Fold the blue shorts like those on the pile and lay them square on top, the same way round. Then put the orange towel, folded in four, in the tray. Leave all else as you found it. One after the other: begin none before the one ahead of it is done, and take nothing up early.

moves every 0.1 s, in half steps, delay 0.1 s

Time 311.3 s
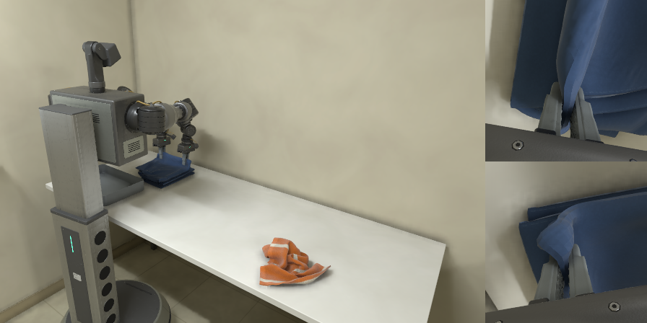C521 R418698739490599497448492415008e430602683 L380698763502599489447492415010e335599734

hold
hold
hold
R500500500 L500500500
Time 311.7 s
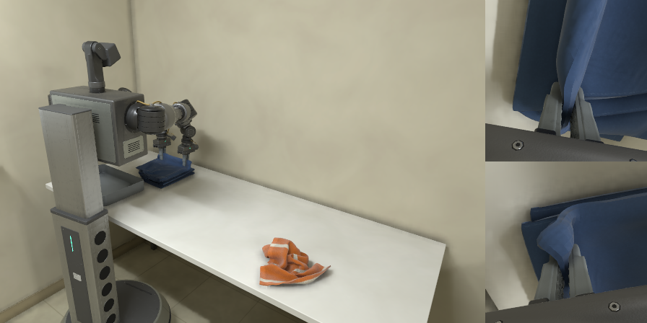C521 R419699740491600498448493415008e428603683 L380699763502599490447493415010e336600733

hold
hold
hold
R500502500
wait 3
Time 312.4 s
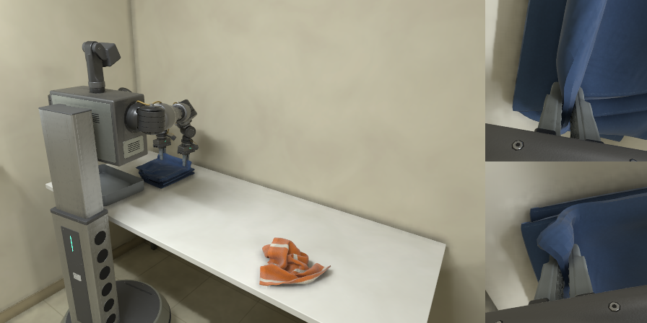C521 R418700740491600498448493415008e428604683 L380700763503599490447493415010e336600733

hold
R502502502 L502500502
R504504506 L504502506e510516494
R506506508500502500500 L506506508500502500500e518526489
R506508508 L506510508
R506512506502502500500 L508512508502502500500
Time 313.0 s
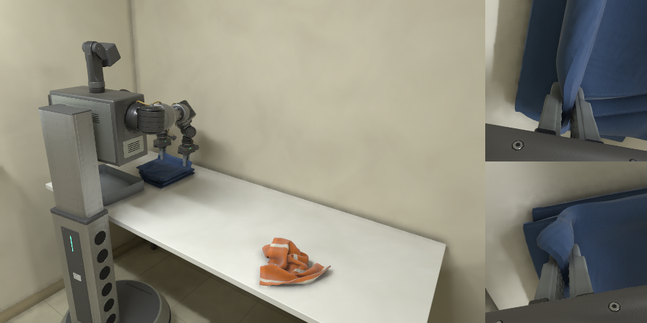C521 R419700740490600498447493415008e426605683 L380700764503599490447493416010e338603732

R504512506 L506512506
R504512504504502498500 L506510506504502498500
R502510504 L504508506
L502508504
